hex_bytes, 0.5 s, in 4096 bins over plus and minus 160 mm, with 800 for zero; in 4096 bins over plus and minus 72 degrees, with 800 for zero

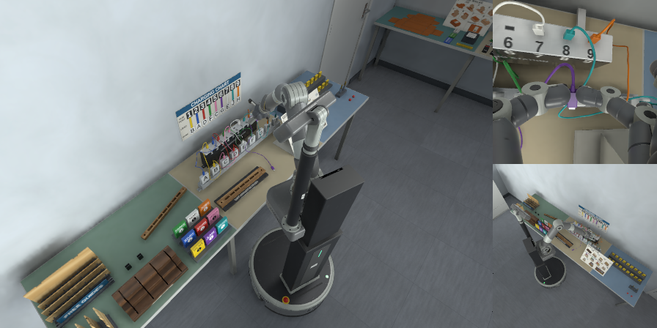R 54 1224 1436, -26 82 51, 64 -25 73, 5, tips 0 -17 158, 30 95 176, 0 11 161, -30 95 177. Base. Camera 1442, 0 76 65, 100 0 0

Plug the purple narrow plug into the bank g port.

6E8909A9D91D7FF8EBFFF800800800800800800800800800800800800800800800
